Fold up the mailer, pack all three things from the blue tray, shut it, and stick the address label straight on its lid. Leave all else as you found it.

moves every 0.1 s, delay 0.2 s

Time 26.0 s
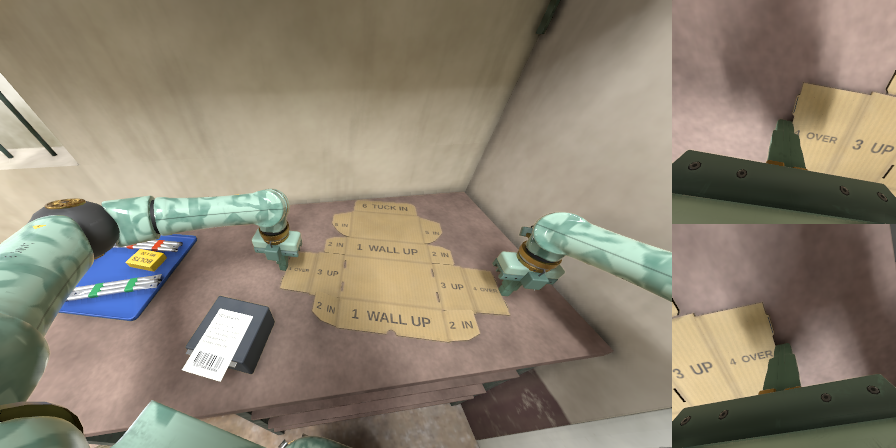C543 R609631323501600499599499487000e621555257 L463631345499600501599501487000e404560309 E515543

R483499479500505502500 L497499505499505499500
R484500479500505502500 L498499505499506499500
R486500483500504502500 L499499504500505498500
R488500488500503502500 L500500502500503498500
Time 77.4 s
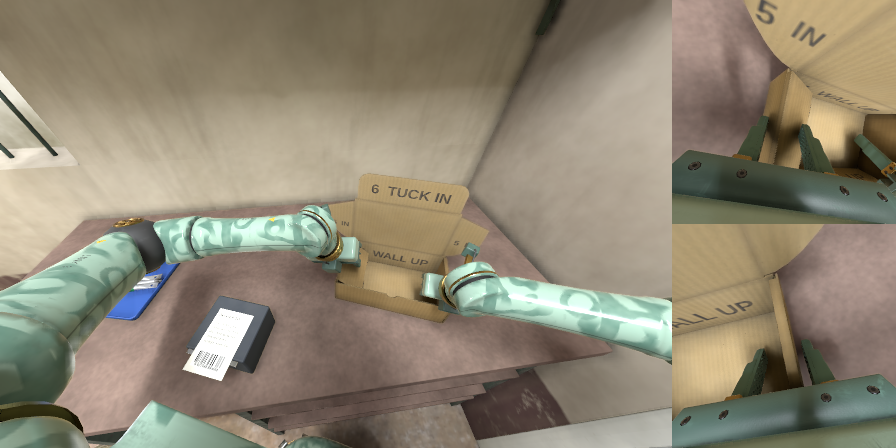C543 R565628324513586550597500475046e617560262 L508618339532587537594475476042e419572312 E515543

L495513503508500511500
L494514502504500508493
L490513503502500506500
L488511503
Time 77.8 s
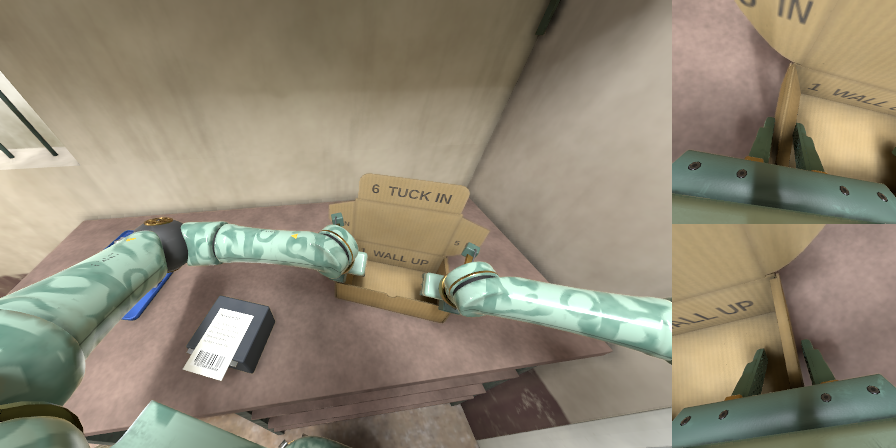C543 R565628324513586550597500475046e617560262 L507622340515585551597498475026e427573314 E516543

L488509503500499503500
L491509502500499503500
L494509502500500503500
L494511502500500503500
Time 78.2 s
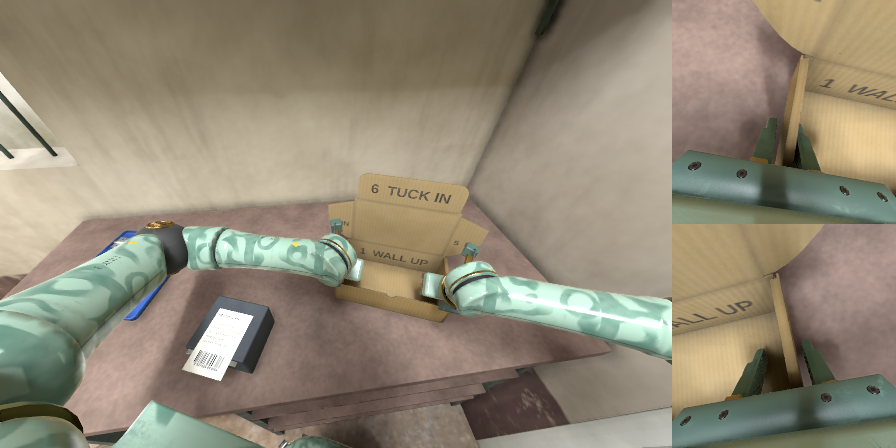C543 R565628324513586550597500475046e617560262 L504625341510584553597504476020e427574313 E515543

L494513502500500503500
L495516503
L495517503501500502500
L495517503
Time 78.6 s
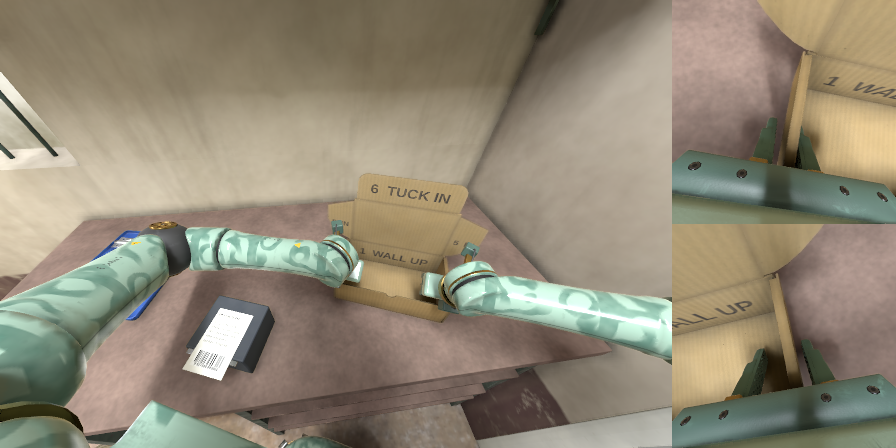C543 R565628324513586550597500475046e616560262 L503627341508585552597506476020e428575313 E515543

R500507501
hold
L495511504
L497505503503500500508
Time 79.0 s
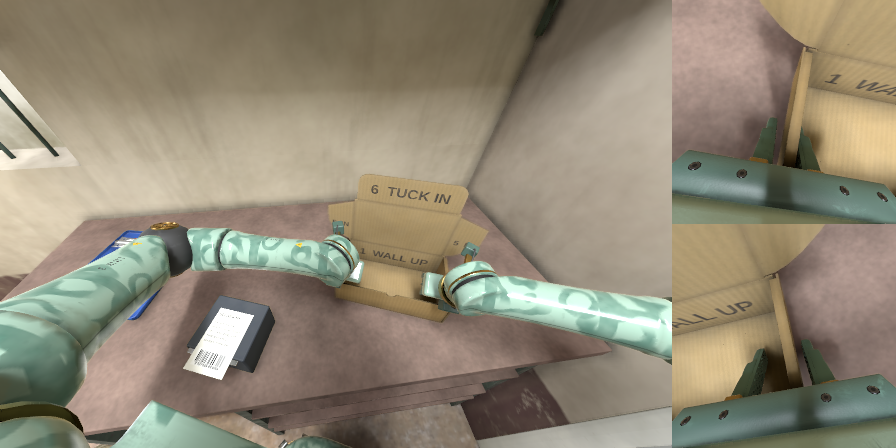C543 R565628324513586550597500475046e617560262 L503628341507586551597506475020e428575313 E515543

L500498502503500498500
L504492501503500496516
L509489498502500495500
L512490495500500496500
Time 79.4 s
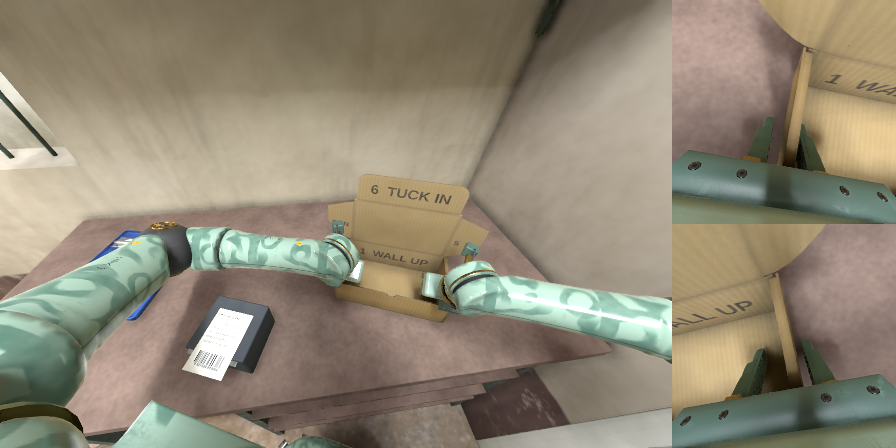C543 R565628324513586549597500475046e617560262 L503627340508586550597506476028e428575313 E515543

L509494497500500497500
hold
L501500500
L500500500500500500503
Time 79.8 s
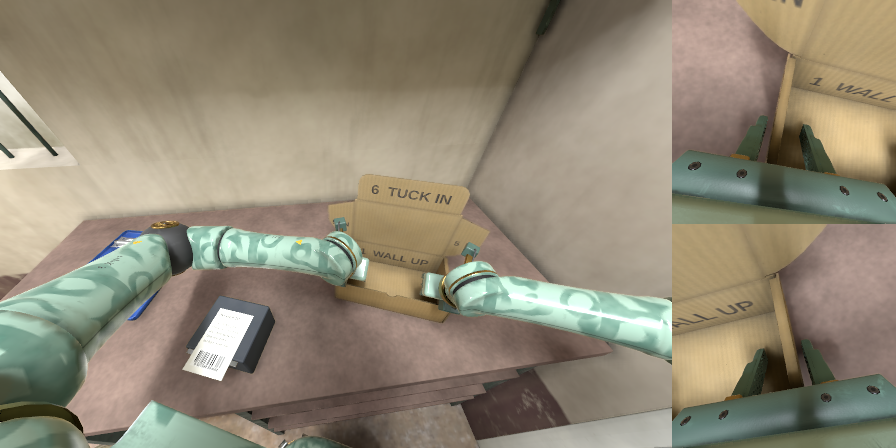C543 R565628324513586550597500475046e617560262 L507623339513585551597500476044e429575313 E515543

hold
hold
hold
hold
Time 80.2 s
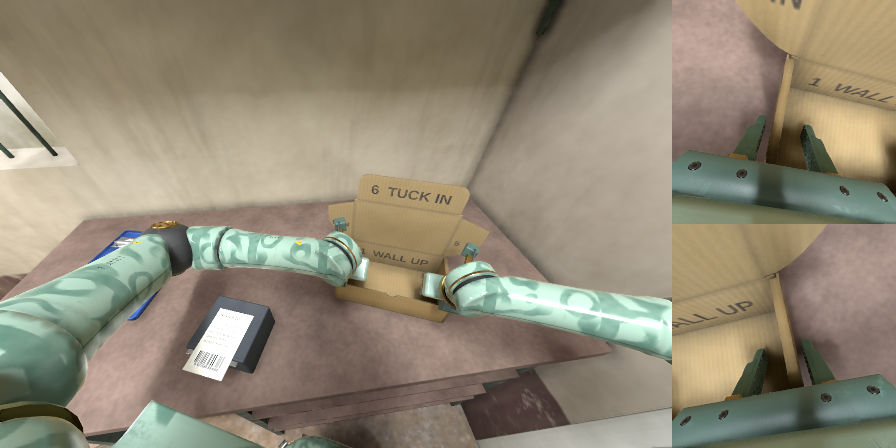C543 R565628324513586550597500475046e617560262 L507623339513585552597500476047e429575313 E515543

R500498499 L502494499496500501500e503491505
R499489498501500500505 L502486498491501502509
R498479497497500501500 L500479496487501504500
R497473494491500502510 L497475493484500505508
R498472492486500503500 L496473492482500505500
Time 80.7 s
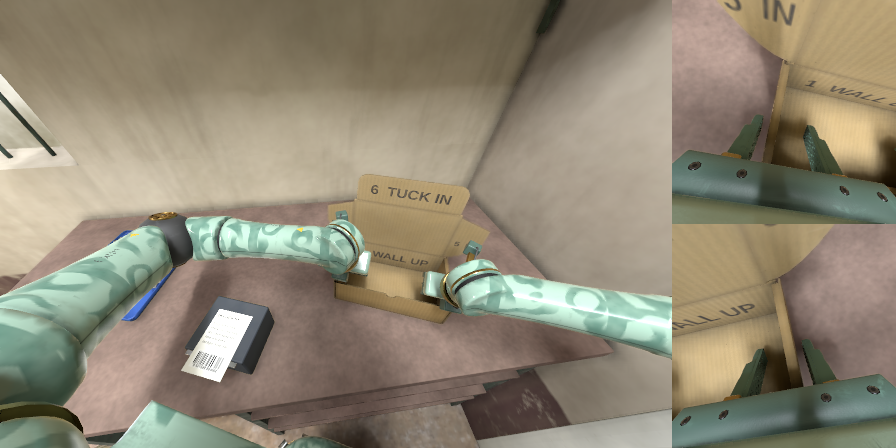C543 R564623322512587548597500475051e617557261 L507617337511590541597500475056e430569315 E515543

R499473492483500504506 L493474493483501505500
R499473491483499505500 L482478498487504504500
R499474491484498504500 L469484502492506503500
R501477492490492503500 L458488506496508502500
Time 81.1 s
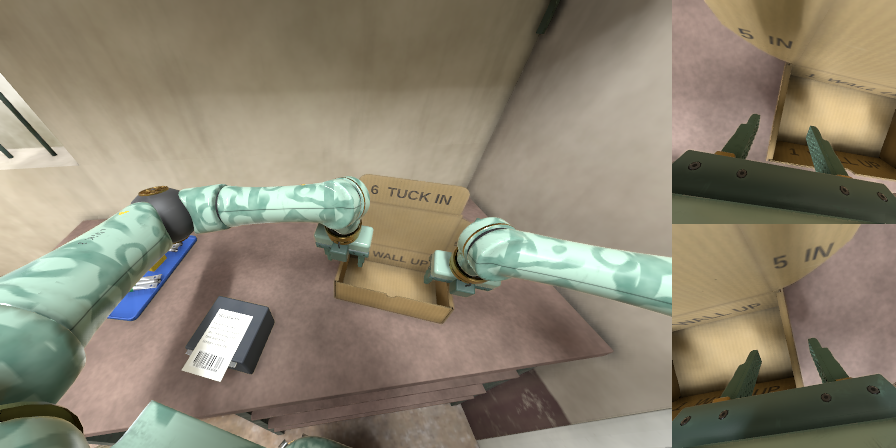C543 R564611319507596527597500476064e617547263 L503607335505598519596500472063e429559318 E515543

R504482492496486502500 L453490508498509501500
R508485492500483501500 L452491508499510501500
R508487492501482501500 L451491508499510502500
R507487492501482501500 L451492508499510502500e463498481
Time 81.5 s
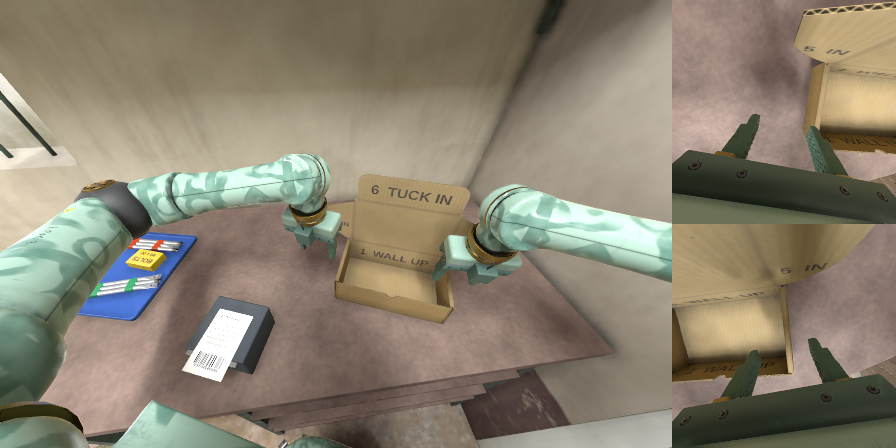C543 R565604316501598519600501490064e620543262 L487602337505599514592501462063e416556316 E516543

R507487492501482501500 L452493506498510502500
R508487493502482501500 L452496501498510501500
R508487493502482502500 L451500496499510501500
R509487494502482501500 L451502492499510502500
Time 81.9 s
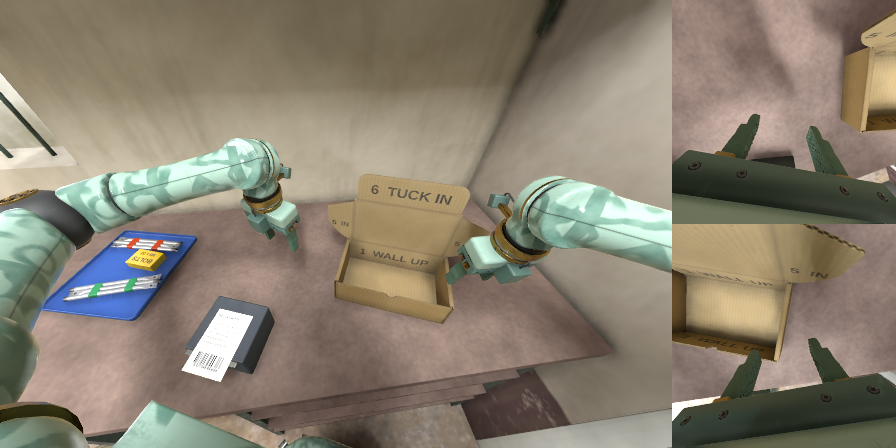C543 R569598313493598521598503518064e625542255 L465599340505599511585502448063e399554307 E516543

R509487496502481501494 L451503490499509502500
R510487498501481501500 L451504490499509501500
R511487500501482501495 L451504490499510501500
R512487501502482501500 L451503490499510502500
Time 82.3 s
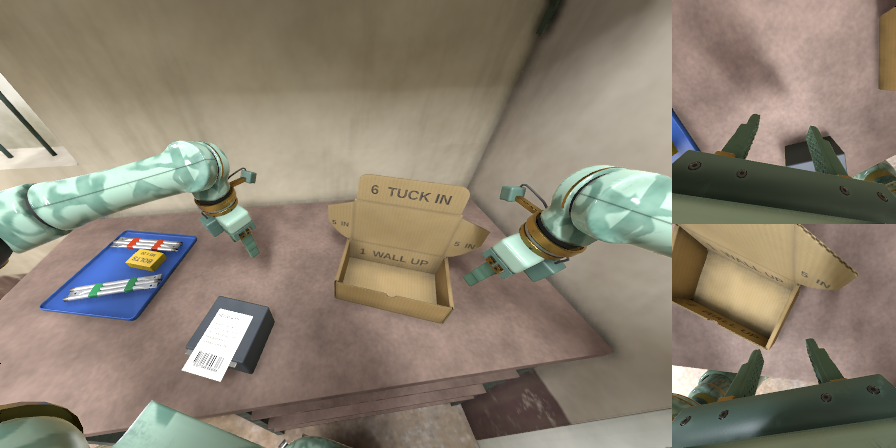C543 R572592311485597520589504545058e629542248 L444600336505599509577502436063e383551294 E515543

R511488501502481501495 L451503490499510502500
R512488501502481501500 L451503490499510501500
R511487501502482501495 L451504490499510501500
R511487500502482501500 L451504489499510502500
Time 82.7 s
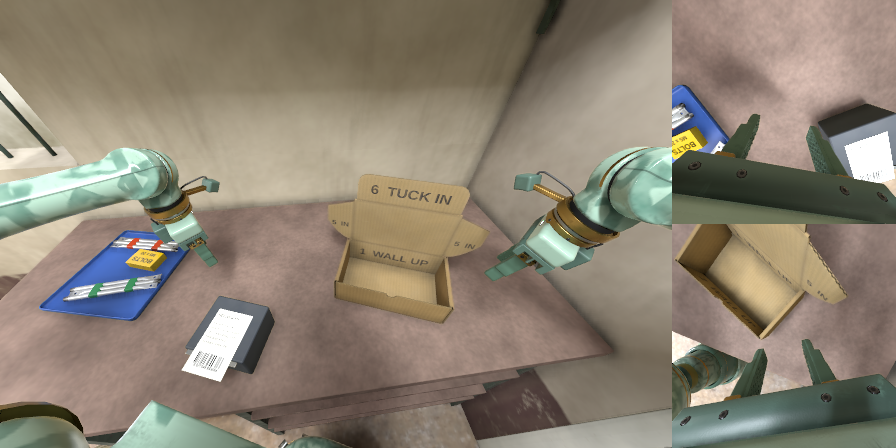C543 R577586311478596518573504568048e631542244 L422601332504600507566502425063e372545278 E515543

R511487500502481501495 L451503489499510502500
R512487501502481501500 L451503490499510502500
R512488501502482501495 L450504490499510502500
R511487501502482501500 L451503490499511502500e497491480
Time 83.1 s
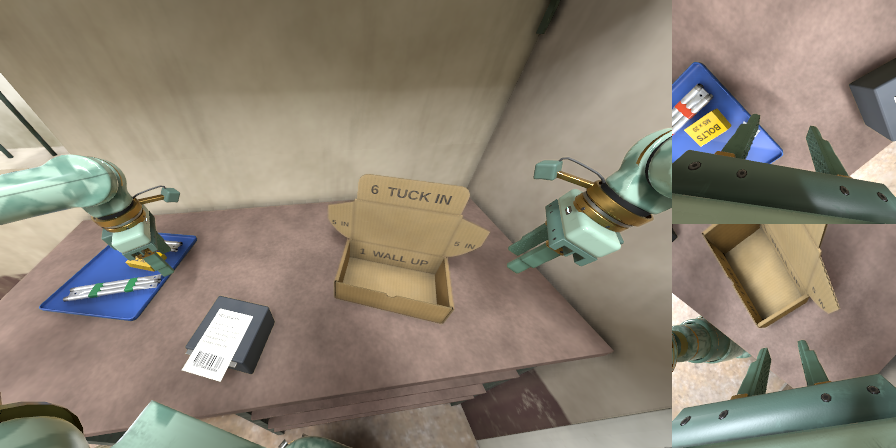C543 R582581311472595514551502586038e631542242 L401603327503600504554502416063e367536263 E515543

R510488500501482501500 L451503490499511502500e498494483
R509489500501484501500 L451503489499510502500e498496483
R507492501501488501500 L452504489499510502500e499496487
R504495500501494500500 L457503491499509501500e499498491
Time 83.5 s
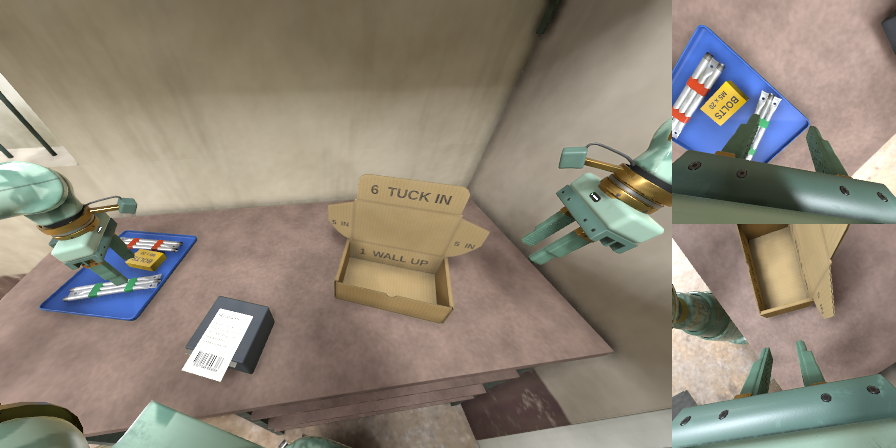C543 R587575312467594507525501597033e631541243 L379604322501600502540501408063e366531254 E515543

R501498500501498500497 L465502492499507501500
R500500500500500500500 L480501496500504501500
hold
L500499500
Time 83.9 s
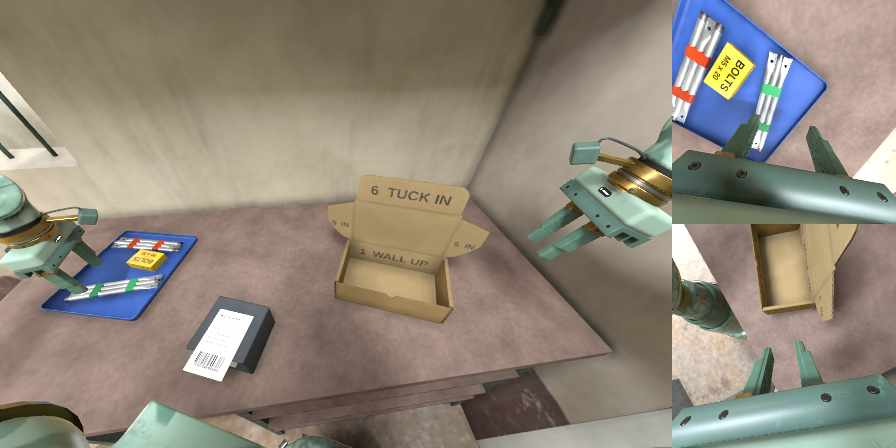C543 R589574312466594506517500599030e631540244 L363606319501600500528500404063e365531250 E515543

hold
R500499499
hold
hold
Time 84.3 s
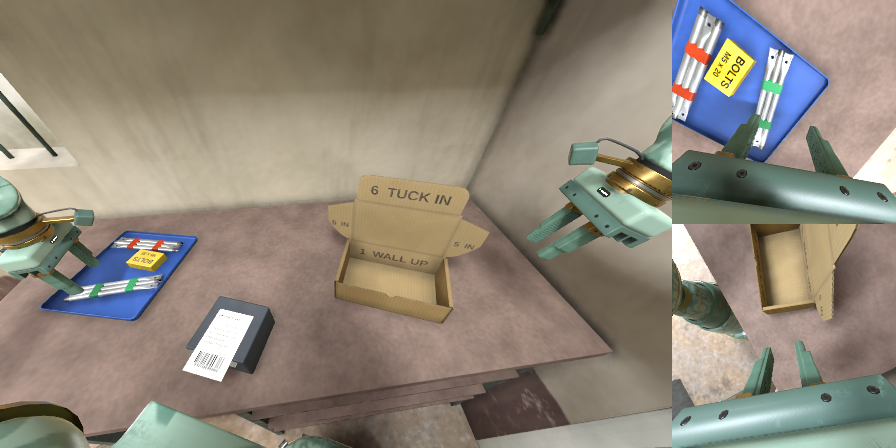C543 R589574312466594506517500599030e631541244 L362606319500600500528500404063e365531250 E515543

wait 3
R499499499 L500500499
hold
R500500499 L499499499
hold
hold
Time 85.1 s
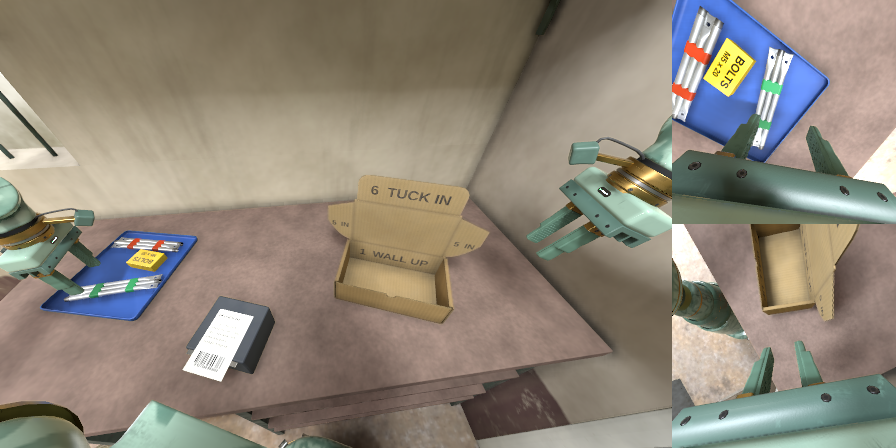C543 R589574312466594506517500598030e631540244 L362606318500600500528500404063e365531250 E515543

B500501500
B497506497
B493514490
B489523483
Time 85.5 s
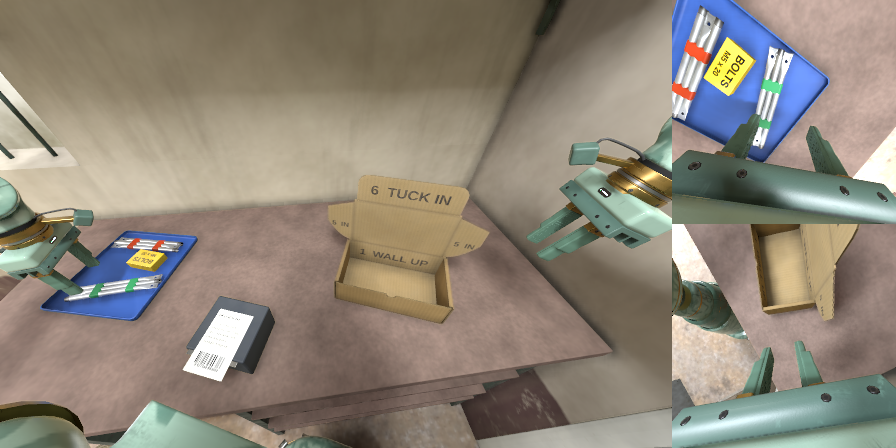C543 R589574312466594506517500599030e631540244 L362606318500600500528500404063e365531250 E515543

L498501499500500500500 B486528480
B486528480
B488524483
B492516489
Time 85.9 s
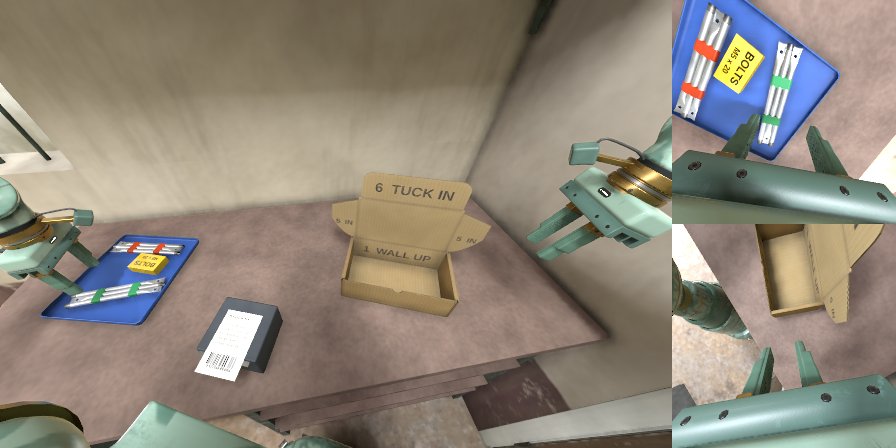C543 R589574312466594506517500599030e631540244 L362606318500600500528500404063e365531250 E515543

hold
hold
hold
hold
